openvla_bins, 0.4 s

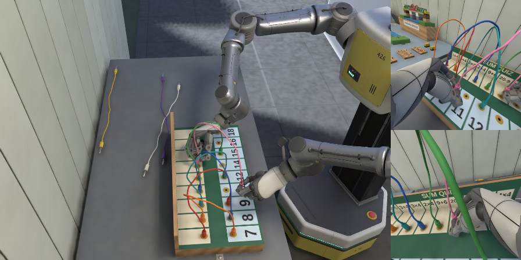R 7 107 1275, -14 99 1, -98 -14 13, 2, tips 18 38 122, 19 62 124, 7 49 69, -11 47 61. L 147 181 1164, -57 21 79, 59 -57 57, 2, tips 17 -37 122, 19 -62 124, 7 -48 70, -11 -45 62. Base. Camera 1056, 0 -71 -71

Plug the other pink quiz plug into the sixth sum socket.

127 131 131 128 128 128 0 128 129 128 128 127 127 128 128 127 128 128 127 128 128 128 128 128 128 0 128 128 128 128 128 128 128 128 128 128 128 128 128 128 128
